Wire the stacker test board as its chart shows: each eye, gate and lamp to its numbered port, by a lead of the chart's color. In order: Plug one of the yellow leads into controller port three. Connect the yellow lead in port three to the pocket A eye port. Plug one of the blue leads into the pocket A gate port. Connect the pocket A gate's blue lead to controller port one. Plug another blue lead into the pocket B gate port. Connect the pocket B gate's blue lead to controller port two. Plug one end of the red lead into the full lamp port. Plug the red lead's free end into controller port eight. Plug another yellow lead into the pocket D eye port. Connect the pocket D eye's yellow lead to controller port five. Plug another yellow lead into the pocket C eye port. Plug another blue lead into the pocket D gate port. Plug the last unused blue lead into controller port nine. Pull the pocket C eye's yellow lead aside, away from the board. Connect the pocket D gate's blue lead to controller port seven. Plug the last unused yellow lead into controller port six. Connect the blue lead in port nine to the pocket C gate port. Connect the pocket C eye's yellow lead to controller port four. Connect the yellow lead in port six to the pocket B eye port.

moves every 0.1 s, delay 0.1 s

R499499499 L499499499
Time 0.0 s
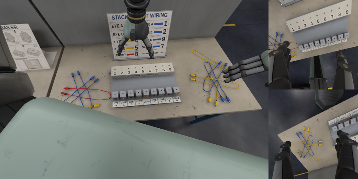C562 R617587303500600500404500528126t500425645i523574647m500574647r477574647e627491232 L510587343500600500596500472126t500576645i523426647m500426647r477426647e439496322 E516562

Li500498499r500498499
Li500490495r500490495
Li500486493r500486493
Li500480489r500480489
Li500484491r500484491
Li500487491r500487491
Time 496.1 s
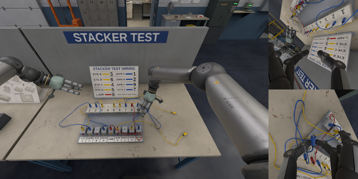C545 R536663362486595472444469423008t500486644i523579645m500512646r477578645e575557321 L417619371573565522438549562023t500521645i523398629m500481647r477401633e374563279 E500545

R553495505508484498500e528495497
R554501502508485498500e531498493
R555508500508485498500e533503493
R554513499508485498500e531505492
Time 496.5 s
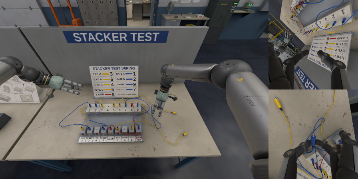C545 R558663365495598481463481409008t500486644i523579645m500512646r477578645e591555318 L417619371573565522438549562023t500521645i523398629m500481647r477401633e374562279 E500545

R554516498508486498500e532508489
R552515498508486498500e532510486
R550515497507487498500e529511487
R531509497505492499500e518507492
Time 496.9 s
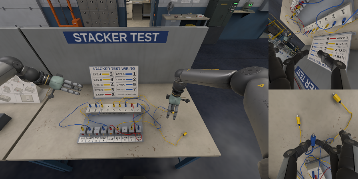C545 R581671365500600491483491402008t500486644i523579645m500512646r477578645e605558311 L416619371573565522438549562023t500521645i523398629m500481647r477401633e373563279 E500545

R510502498
hold
hold
hold
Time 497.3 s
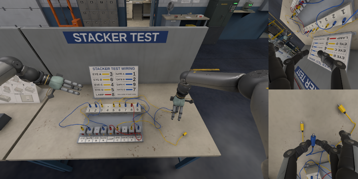C545 R583671365500600493486493401008t500486644i523579645m500512646r477578645e607558310 L416619371573565522438549562023t500521645i523398629m500481647r477401633e373562280 E500545

hold
hold
R514505498502497499500
R527511497503494499500
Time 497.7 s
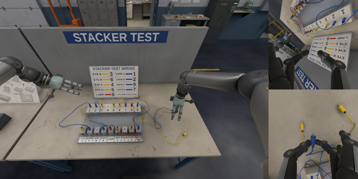C545 R585672365502600494487494401008t500486644i523579645m500512646r477578645e608559310 L416619371573565522438549562023t500521645i523398629m500481647r477401633e374562279 E500545

R539517494505491499500e520513488
R547521494506489499500
R543523495505491499500
R534523496504494499500
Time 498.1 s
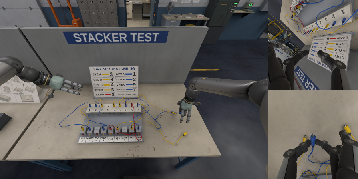C545 R602681363503600501501501400008t500486644i523579645m500512646r477578645e617563304 L416619371573565522438549562023t500521645i523398629m500481647r477401633e373563280 E500545

R523523497e502521495
R514522498501499500500e497523499
R506518499
R502513499
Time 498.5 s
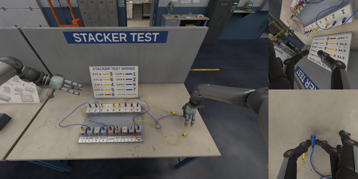C545 R609690363503600503504503400008t500486644i523579645m500512646r477578645e618570302 L416619371573565522438549562023t500521645i523398629m500481647r477401633e373562280 E500545

R501507498
hold
hold
R500499499
hold
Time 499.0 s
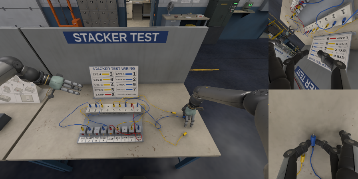C545 R609693363503600503504503400008t500486644i523579645m500512646r477578645e617572302 L416619371573565522438549562023t500521645i523398629m500481647r477401633e373562280 E500545

Rt500508497m500487495
Rt500499500m500499500
Rm500501500
hold
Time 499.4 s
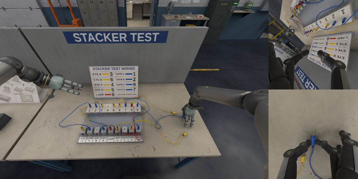C545 R609693363503600503504503400011t500485645i523579645m500513647r477578645e617572302 L416619371573565522438549562023t500521645i523398629m500481647r477401633e373563280 E500545

Rt500500499m500501499
Rt500498500i500503499m500502500r500503499
Rt500495500i500506497m500505500r500506497
Ri500514492m500505500r500512493
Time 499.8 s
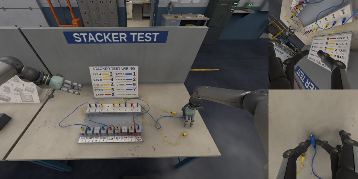C545 R609693363503600503504503400013t500484644i523580644m500514646r477579644e616572303 L416619371573565522438549562023t500521645i523398629m500481647r477401633e373562280 E500545

Rt500496500i500516489m500504500r500514492
Ri500513491r500517489
Ri500511492
Rt500499500i500507495r500509493
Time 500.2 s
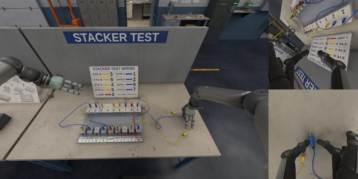C545 R609693363503600503504503400021t500480645i523594635m500518646r477593636e617572303 L416619371573565522438549562023t500521645i523398629m500481647r477401633e373562280 E500545

R500495499i500505496r500505496
R500487499
R500485499500500497500
R499489499500501492500i500501499r500501499
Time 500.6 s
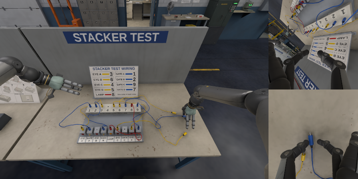C545 R609690363503600503504503400022t500479645i523601630m500519646r477602630e617571302 L416619371573565522438549562023t500521645i523398629m500481647r477401633e373562280 E500545

R497494498500501488500
R497495499500502486500
R496496499499503484500e476508514
R497496498499503483500e473510514
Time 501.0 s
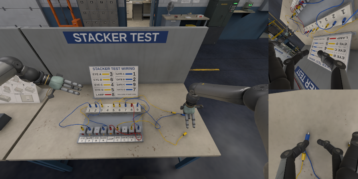C545 R609687363522598503502503400022t500479645i523602629m500519646r477602629e611570307 L416619371573565522438549562023t500521645i523398629m500481647r477401633e373563280 E500545

R497497498500502483500e470510515
R497497498500502483500
R497497498500502483500
R498496499500502484500
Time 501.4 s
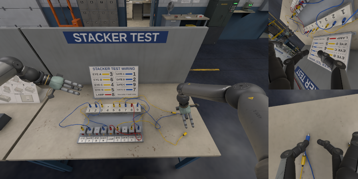C545 R608685363546589502499502400022t500479645i523602629m500519646r477602629e599573312 L416619371573565522438549562023t500521645i523398629m500481647r477401633e373563280 E500545

R499496498500502487500
R499497498500502491500
R500498498500501494500
hold
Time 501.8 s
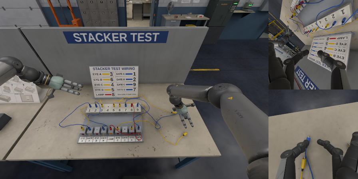C545 R607684363560580501497503400022t500479645i523602629m500519646r477602629e590577315 L416619371573565522438549562023t500521645i523398629m500481647r477401633e374562279 E500545

hold
R501500499
hold
hold
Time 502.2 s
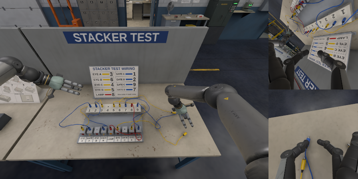C545 R607684363561579501497503400022t500479645i523602629m500519646r477602629e589577315 L416619371573565522438549562023t500521645i523398629m500481647r477401633e373563280 E500545

hold
hold
Re502510497
R502499498e505515495
R503500497e504515495
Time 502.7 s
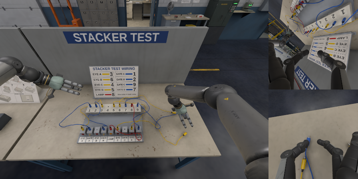C545 R607683363561579501498503400022t500479645i523602629m500519646r477602629e590578314 L416619371573565522438549562023t500521645i523398629m500481647r477401633e374563280 E500545

Re503514495
R501499498500500499500e502514494
R502499498e502513494
Re501513494
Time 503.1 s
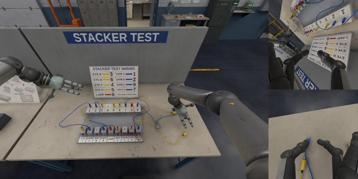C545 R607683363562579501498503400022t500479645i523602629m500519646r477602629e594585311 L416619371573565522438549562023t500521645i523398629m500481647r477401633e373563280 E500545

R501502501500502500500
R501506505500506500500
R500508509501508500500
R499508509501508500500
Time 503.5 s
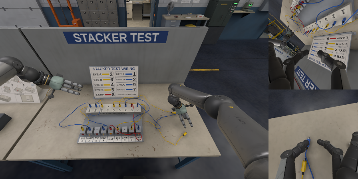C545 R607685365562579498493503400022t500479645i523602629m500519646r477602629e590588311 L416619371573565522438549562023t500521645i523398629m500481647r477401633e373563280 E500545

R498504515502505501500e456511504
R499503514502505500500e453510502
R503508500500506499500e462507500
R504515490498505499500e483505498
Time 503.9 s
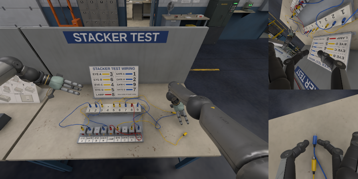C545 R606688371560579492482504402022t500479645i523602629m500519646r477602629e569593312 L417619371573565522438549562023t500521645i523398629m500481647r477401633e374562279 E500545

R504514495499503500500
R504513496
R503509497
R500504497501500500500m500501501
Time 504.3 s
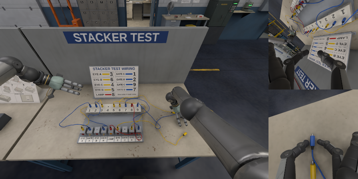C545 R607694371560579488478502403022t500480644i523602629m500519646r477603629e569595312 L417619371573565522438549562023t500521645i523398629m500481647r477401633e374563280 E500545

Rm500500501
R501504498t500504499i500498502m500495499r500498502
Rt500507498i500494505m500490497r500496504
Rt500508498m500488496r500494505
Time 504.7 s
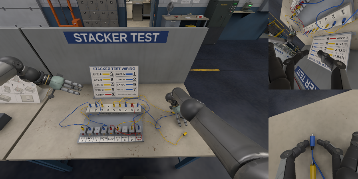C545 R607694371561579488478503403022t500479644i523602629m500518646r477603629e570595312 L417619372573565522438549562023t500521645i523398629m500481647r477401633e374563280 E500545

Ri500494505m500492497
Rt500497501i500505496m500509503r500499501
Rt500497502i500506495m500512504
Rt500496502m500512504
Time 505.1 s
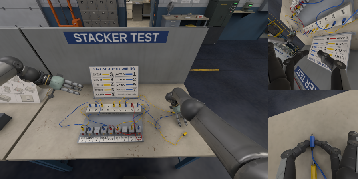C545 R607694371561579488478503403015t500481644i523599632m500514645r477603629e570595312 L417619372573565522438549562023t500521645i523398629m500481647r477401633e374563280 E500545

Rm500508502
R500503497t500496502m500507502
R497501499t500495502m500507502e504503498
R495500500m500507502e505504498
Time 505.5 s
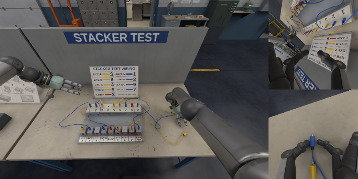C545 R607694371561579488478503403021t500480645i523603629m500519646r477603629e570595312 L417619372573565522438549562023t500521645i523398629m500481647r477401633e374563280 E500545

R497503499m500506502e505505497
R499505498e504506496
Rt500497501
Rm500503502r500499501
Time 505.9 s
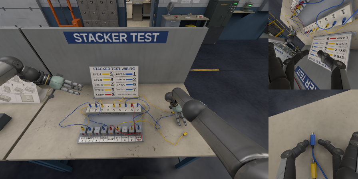C545 R606694372561578488478503403025t500478645i523603629m500521646r477603629e572596311 L417619372573565522438549562023t500521645i523398629m500481647r477401633e374563281 E500545

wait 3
Rt500500501m500502501
Rt500505500m500497501
Rt500506499m500495500
Rt500507499
Rt500507499m500494499
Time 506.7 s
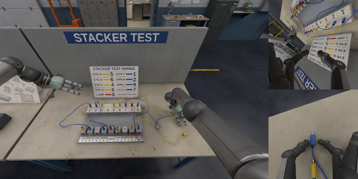C545 R606693372561578488478503403022t500481645i523603629m500520647r477602629e572596312 L417619372573565522438549562023t500521645i523398629m500481647r477401633e374563281 E500545

Rt500506500m500494500
Rt500505500r500500499
Rt500505500m500495500
Rt500506500m500495500
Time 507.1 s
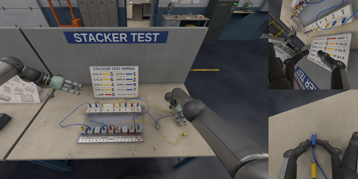C545 R606693372561578488477503403013t500485645i523603629m500516647r477602629e572596311 L417619372573565522438549562023t500521645i523398629m500481647r477401633e374563280 E500545

Rm500499500
Rt500506497i500499500m500492497r500500501
Rt500512494i500497503m500483492r500498503
Rt500517491i500494505m500474487r500495504
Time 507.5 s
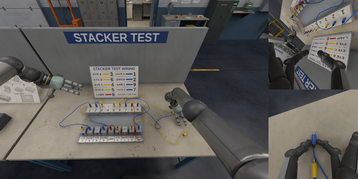C545 R606693372561578489477504403011t500487646i523602630m500516647r477603628e572596311 L417619372573565522438549562023t500521645i523398629m500481647r477401633e374563280 E500545

Ri500494505r500494505
Ri500494505r500494505
Ri500494505m500477489r500494505
Ri500493505r500494505
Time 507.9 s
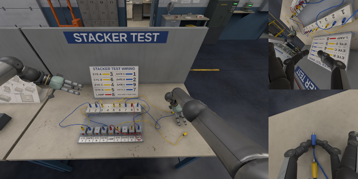C545 R606694372561579489477503403008t500488644i523596635m500513646r477602629e572596311 L417619372573565522438549562023t500521645i523398629m500481647r477401633e374563280 E500545

hold
R500500495e506503498
R499494493i500496503r500494505e515505496
R499489495501498500500i500495503r500494505e519504496
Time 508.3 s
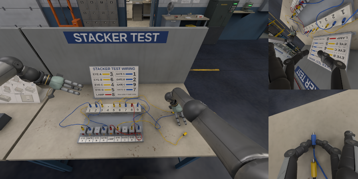C545 R606693371560579488478503403008t500488644i523589640m500514646r477600631e573596311 L417619371573565522438549562023t500521645i523398629m500481647r477401633e374563280 E500545

R499485496501495500500i500496502r500494505
R495482496500492500500t500513495i500499500m500481492r500493505
R492481497499489500500t500512495i500499500m500482492r500493504
R491482498499488501500i500496502m500481492r500493504
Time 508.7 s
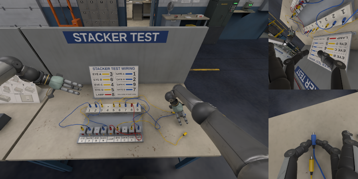C545 R604687370561579495487503401008t500488644i523585642m500514646r477592638e584598307 L416619371573565522438549562023t500521645i523398629m500481647r477401633e373562279 E500545

R493485498500490501500r500493504
R490490498499490501500t500514494i500495502m500479490r500493504e509511490
R492490498499491500500t500510495m500484493r500493504e506525481
R495486498500490500500t500511495i500497501m500483493r500493503e505533473
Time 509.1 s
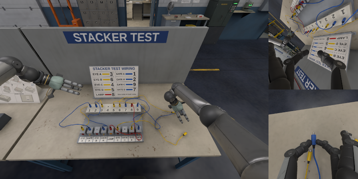C545 R600682370561579504502503400008t500488645i523581644m500514646r477585642e590600304 L416619371573565522438549562023t500521645i523398629m500481647r477401633e374562280 E500545

R495483498500488500500t500512494i500498501m500481491e503533472
R495484498500489499500t500514494m500478490e500523479
R496488498500492499500t500516492m500476488e499514487
R497493499t500512495m500481492r500499501e500506494
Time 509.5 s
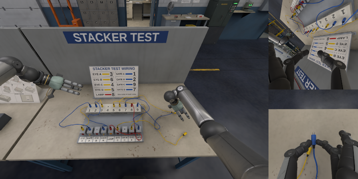C545 R597675371560579514519503402008t500488644i523578645m500514646r477578645e591615292 L416619371573565522438549562023t500521645i523398629m500481647r477401633e374563280 E500545

Rt500507498i500499500m500489496
Rt500506498
hold
Rt500507497m500489496
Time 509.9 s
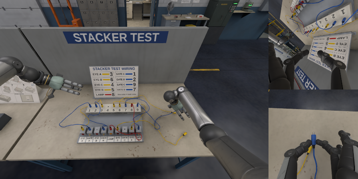C545 R597674371560579515521503402009t500487645i523577645m500514646r477577645e591616291 L416619371573565522438549562023t500521645i523398629m500481647r477401633e374563280 E500545

hold
hold
hold
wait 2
R500498497
